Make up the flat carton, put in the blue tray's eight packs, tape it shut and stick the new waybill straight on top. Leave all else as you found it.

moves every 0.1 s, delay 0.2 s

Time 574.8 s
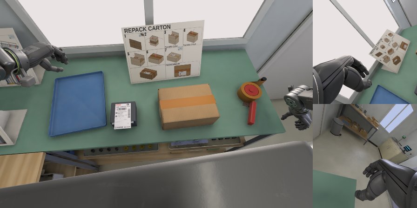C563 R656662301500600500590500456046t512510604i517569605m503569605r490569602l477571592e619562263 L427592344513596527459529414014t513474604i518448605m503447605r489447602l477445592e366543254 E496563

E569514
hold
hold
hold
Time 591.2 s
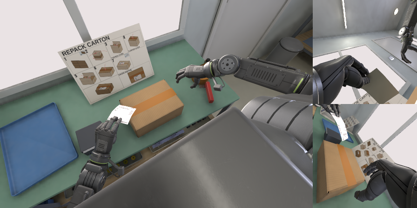C560 R528634353481598508409479534053t512509604i517575605m503576605r490572602l476578590e605572291 L462624308529530591484595474000t512466604i519456605m505456605r492465548l482466543e426619190 E468560

Ri500495500m500495500r500495500 L555503551486541506500
Rt500503500i500495500m500495500r500495500l500495500 L555506551484540508500
Rt500503500i500495500m500495500r500495500l500494500 L548507547484536510500
Rt500503500i500495500m500495500r500495500l500493500 L532505533488525509500
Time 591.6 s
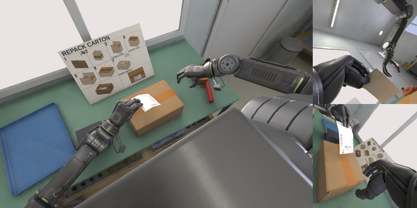C560 R528634353481598507409479535043t512514604i517569605m503570605r490566602l477569591e605572291 L481624324563540566469592475000t512466604i520457604m505456605r492465548l482466543e409613224 E468560

Rt500503500i500495500m500495500r500495500l500494500 L515502517493514507500
Rt500503500i500495500m500495500r500495500l500494500
Rt500504500i500495500m500495500r500496500l500494500
Rt500504500i501495500m500495500r500496500l500495500
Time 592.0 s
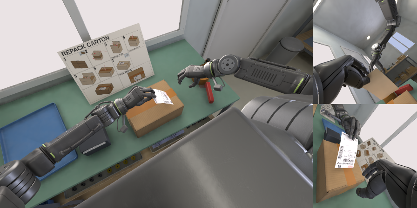C560 R528634353480598507409479535034t512517604i517563605m504563605r490560602l476561591e604572290 L491627333574552543455585474000t512466604i520457604m505456605r492465548l482466543e408600252 E468560

Rt500504500i501495500m500495500r500496500l500495500
Rt500504500i500495500m500495500r500496500l501495500
Rt500504500i500495500m500495500r500496500l501495500 L501499500
R500499498t500504500i500494500m500495500r500496500l500495500 L501499499t501494498
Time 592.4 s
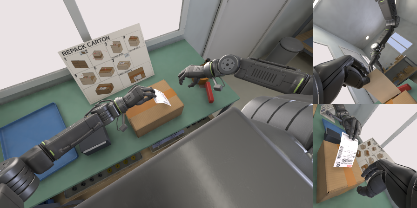C560 R528634353481598507409479535023t512521604i518557605m504557605r490555602l476554591e605572291 L492627333574553542454585474000t512466604i520457604m505456605r492465548l482466543e408598254 E468560

Rt500504500i500494500m500495500r500496500l500496500
Rt500505500i500494500m500495500r500496500l500496500
Rt500505500i500494500m500495500r500495500l500495500
Rt500505500i500494500m500495500r500495500
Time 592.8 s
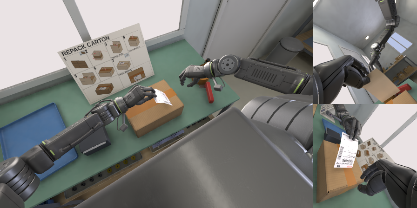C560 R528634353481598507409479535013t513526604i518550606m504551605r490550602l477548592e605572291 L492627333574553542454585474000t512466604i520457604m505456605r492465548l482466543e408598254 E468560

R500499499t500505500i500494500m500494500r500495500
Rt500505500m500494500r500495500
R497501497t500505500 L500500497498496499500
R494503495t500504499i500498499m500499499r500498500 L501501496496491497500
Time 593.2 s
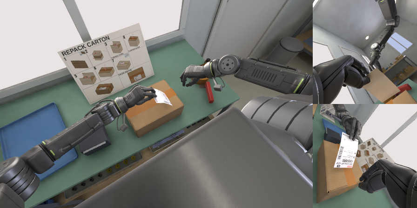C560 R528634353481598507409479535001t513531605i518544606m504545606r490545602l477544592e605572291 L492627333574553542454585474000t512466604i520457604m505456605r492465548l482466543e408598254 E468560

R490505492t501512495i499492497m500496498 L502505496495490497500
R489506491t503525487i498485493m500493496 L501511496496492497500
R488507491 L501516498
R488508491t502514494i499491496m501496498 L500519498
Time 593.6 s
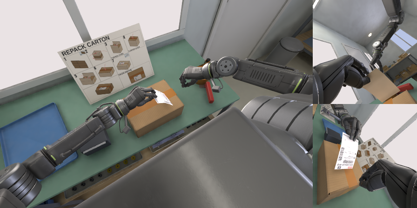C560 R526635352481598508409479535000t512536604i518542606m503542605r490542602l477544592e604572291 L492627333572553545458585467000t512466604i520457604m505456605r492465548l482466543e408601251 E468560

R487508492t502502500i499497499m501499500 L500520499
R487507492t501498501i499499500m501500501e496499509 L498520498
R487507492e496501508 L497519497
R488507491t500500499m500499499e496502507 L494518495
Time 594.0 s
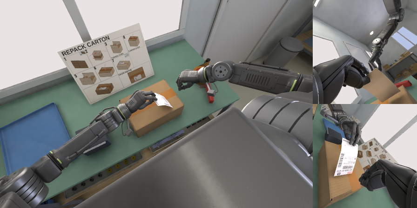C560 R522638350481598507409479535000t512538603i519543606m503541605r490542602l477544592e604572293 L492634333571553546460585465000t512466604i520457604m505456605r492465548l482466543e411604249 E468560

R488508491m500499499e496506504 L491517493
R488507491i500498499e495508503 L489516492
R487507491 L489516492
R487507491 L489516493
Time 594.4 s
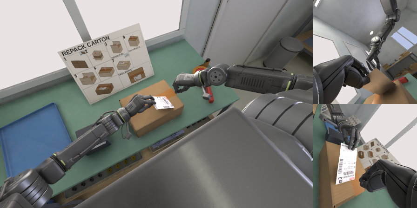C560 R519640348481598508409479535000t512536603i518542606m503541605r490542602l477544592e602573296 L491639332571553546460585465000t512466604i520457604m505456605r492465548l482466543e413606248 E468560

R487507491 L490517493
R487507492 L490517493
R486509491 L491518493
R484513489 L492518494
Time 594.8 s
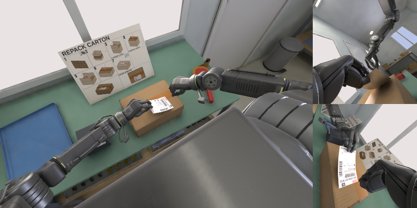C560 R515643345481598507409479535000t511535603i518540605m503541605r490542602l477544592e601577295 L487645330571553546460585465000t512466604i520457604m505456605r492465548l482466543e414607247 E468560

R482517488 L493517495
R480520487t500502499 L494515495
R481520487i501501500 L495511496
R484519489
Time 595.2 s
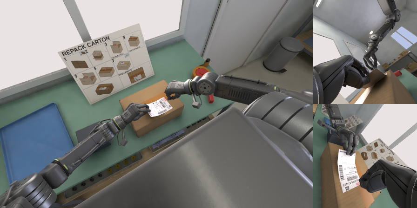C560 R510648343481598507409479535000t511535603i518540605m503541605r490542602l477544592e598584293 L485651329571553546460585465000t512466604i520457604m505456605r492465548l482466543e415609246 E468560

R489516493
R494514495
R497510498
R499508498
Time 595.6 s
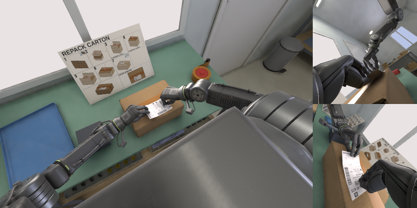C560 R505654340481598507409479535000t511535603i519540605m503541605r490542602l477544592e594592291 L484653328571553546460585465000t512466604i520456604m505456605r492465548l482466543e417609246 E468560

R500505498t500503499i500501500
R499505498t502517492i499492496m500495497
R496504497t505529483i498485492m501491495
R492503495t506533478i497483490m501490494
